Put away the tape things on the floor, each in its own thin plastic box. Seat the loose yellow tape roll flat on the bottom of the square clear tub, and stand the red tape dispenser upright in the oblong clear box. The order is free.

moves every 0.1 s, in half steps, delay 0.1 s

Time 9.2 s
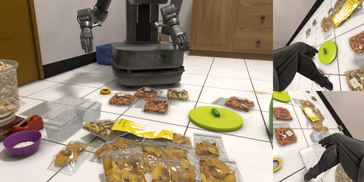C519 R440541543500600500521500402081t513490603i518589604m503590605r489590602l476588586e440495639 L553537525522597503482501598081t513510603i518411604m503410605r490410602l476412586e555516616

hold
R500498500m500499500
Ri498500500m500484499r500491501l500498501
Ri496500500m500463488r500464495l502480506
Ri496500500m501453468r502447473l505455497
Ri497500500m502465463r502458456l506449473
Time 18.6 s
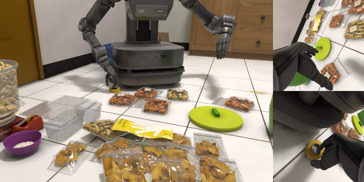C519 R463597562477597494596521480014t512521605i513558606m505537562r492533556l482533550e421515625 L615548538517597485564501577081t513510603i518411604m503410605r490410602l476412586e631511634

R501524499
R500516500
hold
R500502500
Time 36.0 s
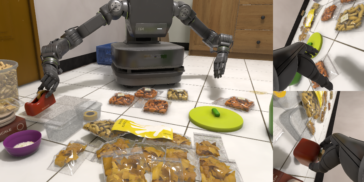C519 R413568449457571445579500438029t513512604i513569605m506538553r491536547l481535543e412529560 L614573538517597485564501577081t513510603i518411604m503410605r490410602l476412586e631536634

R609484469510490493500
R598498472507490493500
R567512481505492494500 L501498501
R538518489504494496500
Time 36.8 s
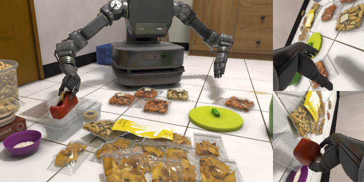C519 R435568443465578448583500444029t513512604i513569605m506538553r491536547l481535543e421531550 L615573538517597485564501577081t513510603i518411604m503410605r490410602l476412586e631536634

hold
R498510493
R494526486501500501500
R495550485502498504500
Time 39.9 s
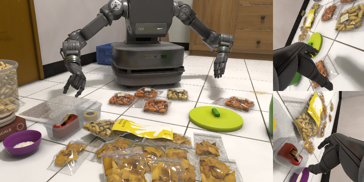C519 R439567450464577448584503446034t513508604i513571605m506538558r491534551l481534546e418533555 L615573538517597485564501577081t513510603i518411604m503410605r490410602l476412586e631536634

R515466522m500499504l501499503
Rr500500502
R502494504r500500502
R501498501l500500501
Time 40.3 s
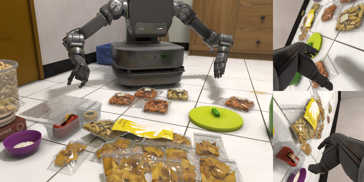C519 R441561453464577448584503446032t513509604i513570605m506537562r491534554l482533549e415531557 L615573538517597485564501577081t513510603i518411604m503410605r490410602l476412586e631536634

Rr500500501
Rr500500501
hold
hold
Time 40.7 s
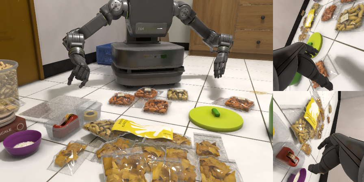C519 R442561453464577448584503446032t513509604i513570605m506537563r491534555l482533550e415531557 L615573538517597485564501577081t513510603i518411604m503410605r490410602l476412586e631536634

hold
hold
hold
hold
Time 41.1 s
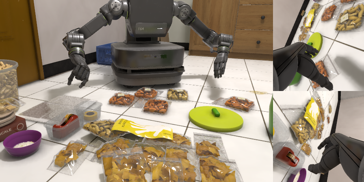C519 R442561453464577448584503446032t513509604i513570605m506537563r491534555l482533550e415531557 L615573538517597485564501577081t513510603i518411604m503410605r490410602l476412586e631536634

done
